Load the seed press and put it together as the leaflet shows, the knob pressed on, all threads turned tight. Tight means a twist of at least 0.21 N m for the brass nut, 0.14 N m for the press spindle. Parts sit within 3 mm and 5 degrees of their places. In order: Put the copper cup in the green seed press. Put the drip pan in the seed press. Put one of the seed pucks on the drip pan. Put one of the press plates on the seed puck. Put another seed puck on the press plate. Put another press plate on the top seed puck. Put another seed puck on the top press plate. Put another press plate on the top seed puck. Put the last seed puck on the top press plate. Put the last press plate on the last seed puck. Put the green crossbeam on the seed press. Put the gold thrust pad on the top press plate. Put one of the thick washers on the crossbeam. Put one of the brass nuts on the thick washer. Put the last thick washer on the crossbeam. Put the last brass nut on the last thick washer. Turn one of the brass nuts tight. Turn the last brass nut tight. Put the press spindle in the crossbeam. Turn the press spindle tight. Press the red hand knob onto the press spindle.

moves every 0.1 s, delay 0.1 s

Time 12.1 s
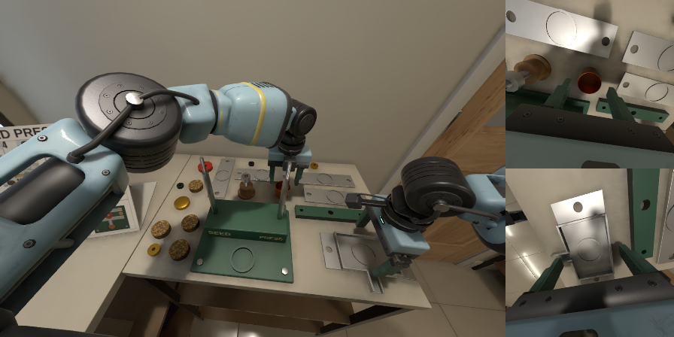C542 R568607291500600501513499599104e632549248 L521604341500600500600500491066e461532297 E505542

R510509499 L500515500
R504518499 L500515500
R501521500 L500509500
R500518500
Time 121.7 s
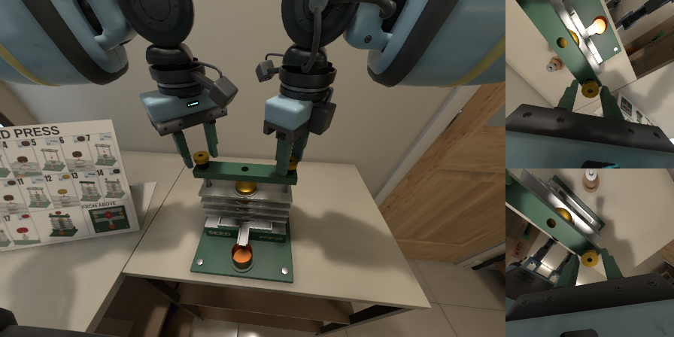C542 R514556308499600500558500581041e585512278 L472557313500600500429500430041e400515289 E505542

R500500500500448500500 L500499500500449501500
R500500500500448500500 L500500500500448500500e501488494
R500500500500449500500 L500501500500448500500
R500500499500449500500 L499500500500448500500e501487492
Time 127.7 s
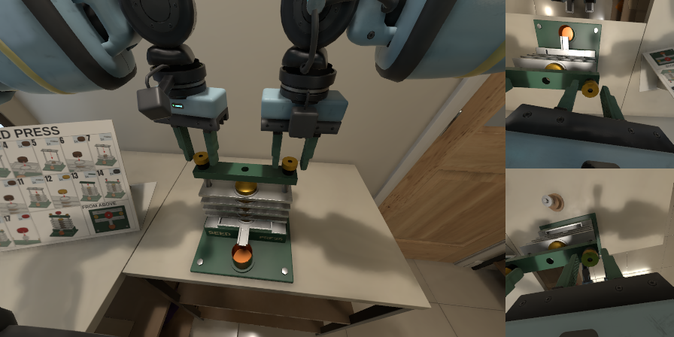C542 R514557308499600501600501501041e585506275 L472557313500600500401500516041e401521292 E505542

R500501501500448500500e501511506 L500499501500448500500
R500500500500448500500 L499500500500448500500
R499499499500448500500e500507504 L499500500500448500500e499489494
R500500500500448500500 L500500500500448500500
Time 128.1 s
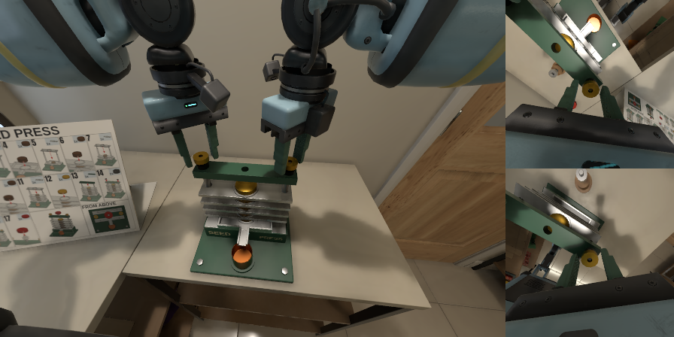C542 R514557308499600500570500571041e585511278 L472557313500600500419500442041e401516289 E505542

R500500500500448500500 L500500500500448500500e501488494
R500501500500448500500 L500500500500448500500
R500500499500448500500 L500500499500449500500
R500500500500448500500 L500500499500448500500e502487493
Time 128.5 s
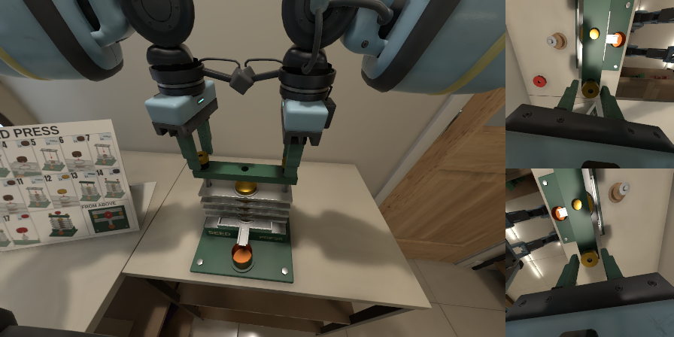C542 R514557308499600500500500600041e585516280 L472557313500600500484500401041e400511287 E505542

R500500500500448500500e499508504 L500500500500448500500
R500500500500448500500e499503502 L500499500500448500500
R500500499500449500500e500497499 L500500500500448500500
R500501500500449500500 L500501500500448500500e502495497
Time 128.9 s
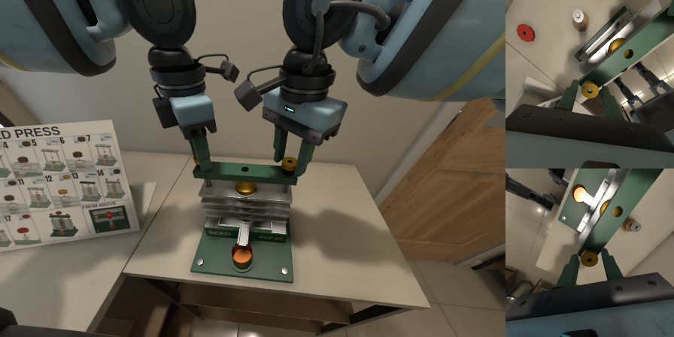C542 R514557308499600500429499570041e585520282 L472557313500600500559500419041e401506284 E505542

R500500500500448500500e500503501 L500500500500449500500
R500500500500448500500 L500500500500448500500e500502501
R500499500500448500500e500495498 L500499500500448500500
R500500500500448500500 L500500500500448500500e499503502
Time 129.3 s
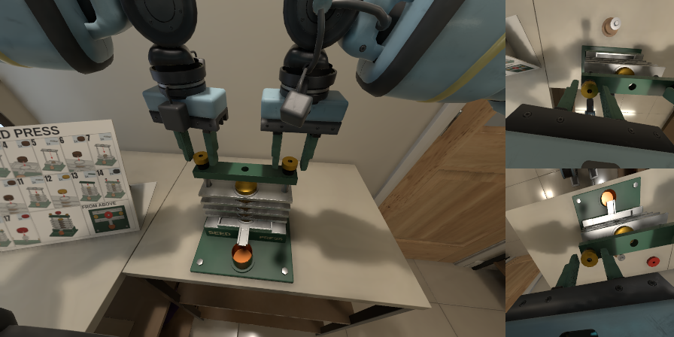C542 R514557308499600500400499500041e585521283 L472557313500600500599500484041e402504282 E505542

R500499500501448500500 L500499500500448500500
R501501500500458500500 L500501500500458500500
R500501500500478500500 L500500500500478500500
R500500500
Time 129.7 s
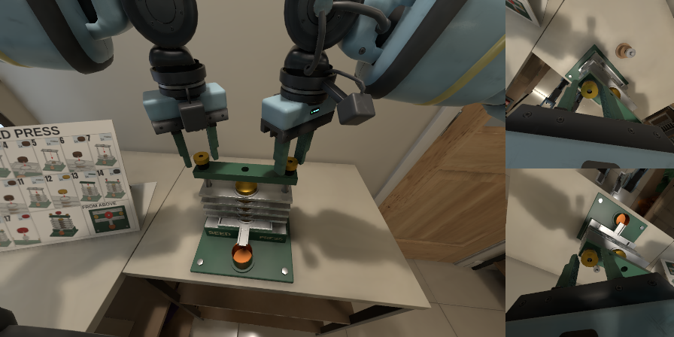C542 R515557308499600500421500438041e585522283 L472557313500600500588501548041e402503282 E505542

hold
R500500500500501500478 L500500500500501500478
hold
hold
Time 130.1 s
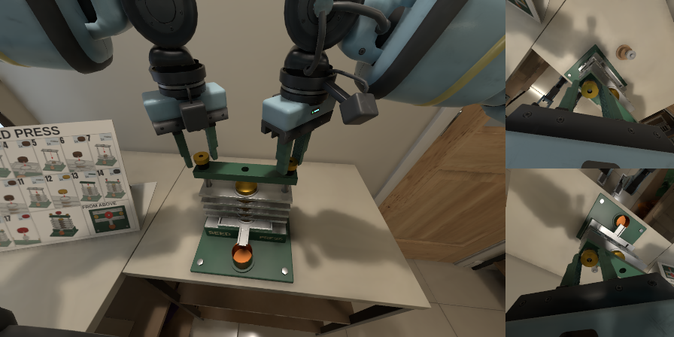C542 R515557308499600501422500437027e585523283 L472557313500600499587501549031e402503282 E505542

hold
R500500500500509500500e499495498 L500500500500510500500e498510506
R500500500500530500500 L500500500500530500500
R500500500500546500500 L500500500500546500500
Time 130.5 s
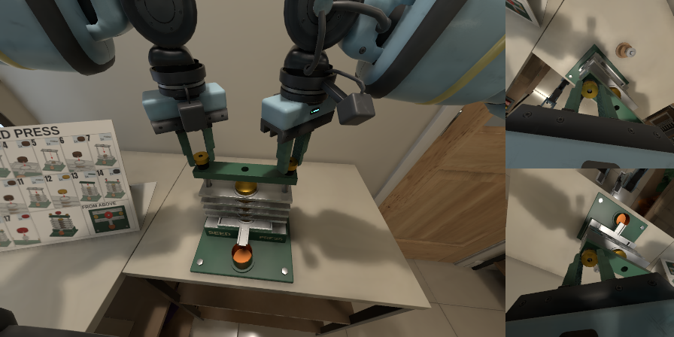C542 R514557308499600501416500446027e585522283 L472557312500600499592501538027e401505283 E505542

R500500500500551500500e500488495 L500500500500551500500
R499500500500552500500 L500500500500552500490
R499500500500552500490 L500500500500552500500
R499500500500552500500e500488494 L500500500500552500500e499507504
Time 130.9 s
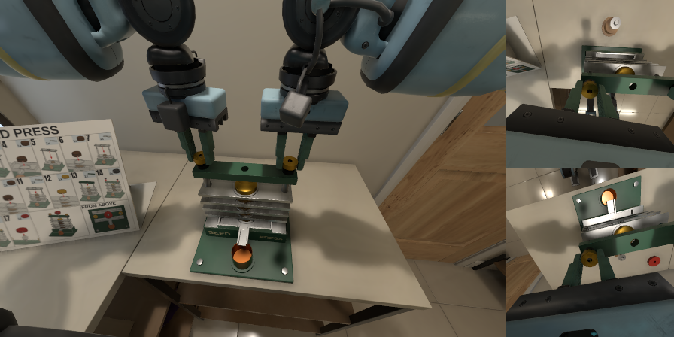C542 R514557308500600501402500520027e585517281 L471557312499600500593501464027e401511287 E505542

R499500500500552500500 L500500500499552500500
R499500500500552500500 L500500500500552500500e500508504
R499500500500552501500 L500500500500552499500
R499500500500552501500e499486493 L500500501499551500500e500509504
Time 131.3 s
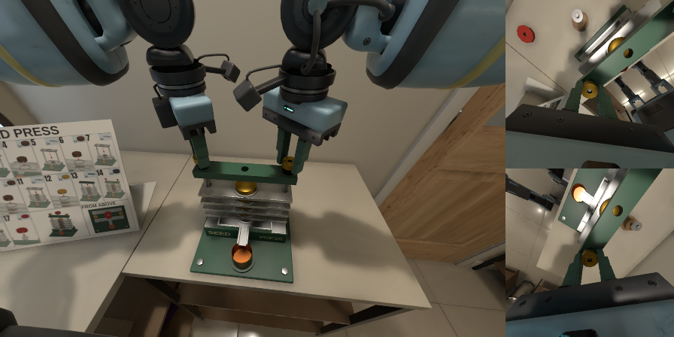C542 R514557308500600501445499584027e585512279 L471557312499600500540500408027e400515289 E505542

R499500500500552500500 L500500501500552500500
R499500500500552500500 L500500501500552499500
R499500500500552500500e498486492 L500500501499552500500e501510505
R499500500500551500500 L500500501500552500500
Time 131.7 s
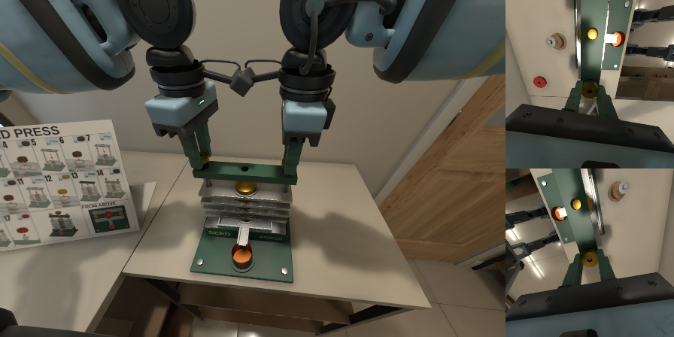C542 R514557308500600500521500598027e584507276 L471557313499600500464500407027e401520291 E505542

R499500500500552500500 L500500501500552500500e501507503
R500500501500552500500e495485490 L500500501500552500500e501502501
R500499501500552500500 L500500501500552500500e500495498
R500499501501551500500 L500500501500551500500e501496499
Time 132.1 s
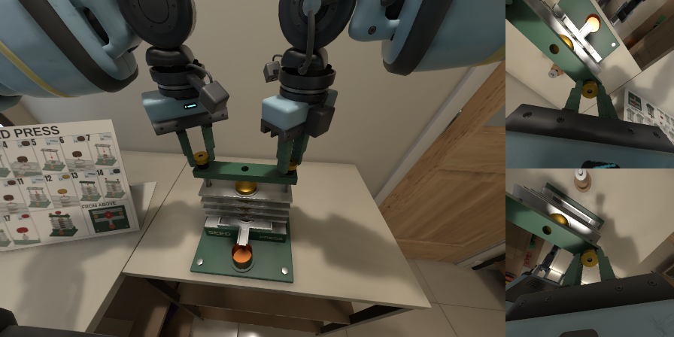C542 R514557308500600500584500555027e583500272 L472557313499600500408499460027e401523292 E505542

R500499501501550500500 L500500501500550500500
R500499501500550500500e498495497 L501500501500550500500e501499500
R500499501500550500500e501500500 L501500501500550500500e500496498
R500499501500549500500e500500499 L501500501500550500500
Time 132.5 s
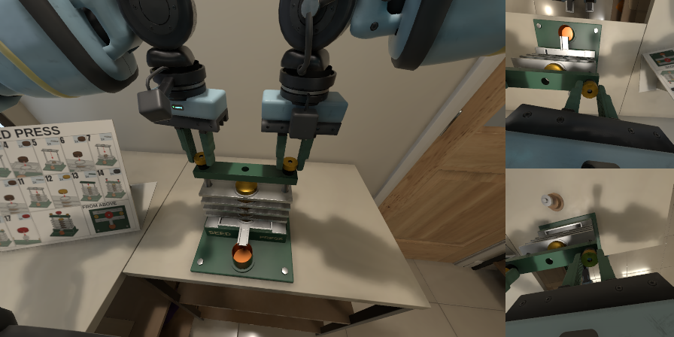C542 R515557308500600500598500482027e581496269 L472558313500600500406500534027e401523292 E505542

R500499500500549500500e500501500 L501500501500549500500
R500499500500545500500 L501499501500544500500
R500499500500527500500 L501499501500527500500
hold
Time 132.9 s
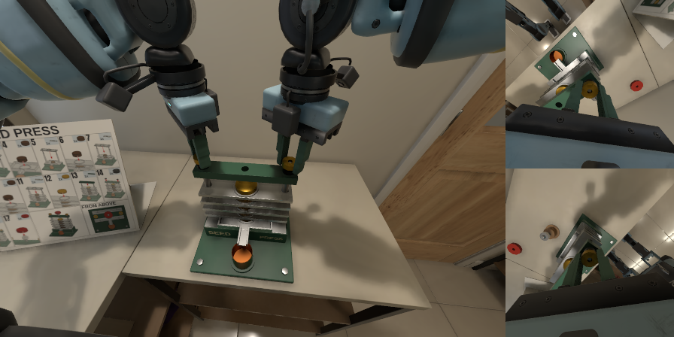C542 R514557308500600500565501424027e581495268 L471557312499600500448500585027e401525293 E505542

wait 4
R500498500
hold
hold
R500498500500500500514 L501499501500500500514
hold
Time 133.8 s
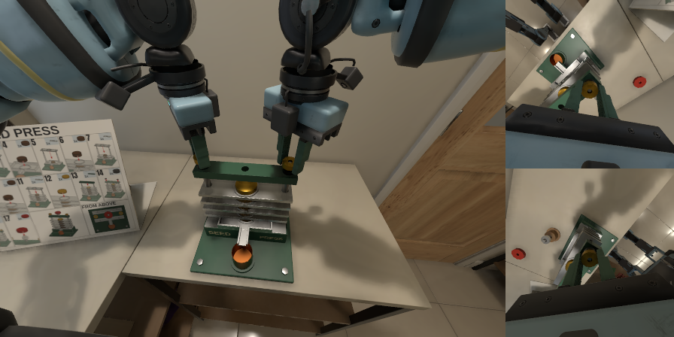C542 R514557308500600500563501423027e580494268 L471557312499600500451500587027e402525293 E505542

R500499500
hold
R500501500500495500500e504508506 L500501500500494500500
R500501499500476500500e512526518 L500501499500475500500e498493497
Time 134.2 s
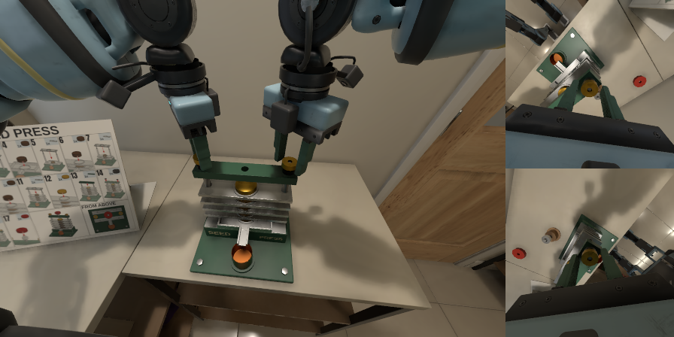C542 R514556308499600500563501423041e580494268 L472557313500600500451500587041e402525293 E505542

R500501500500458500500e511531521 L500500500500457500500
R501501501500450500500 L500500501500450500500
R500500500500448500500 L499500500500449500500e499491496
R499500500500448500500 L499500499500448500500
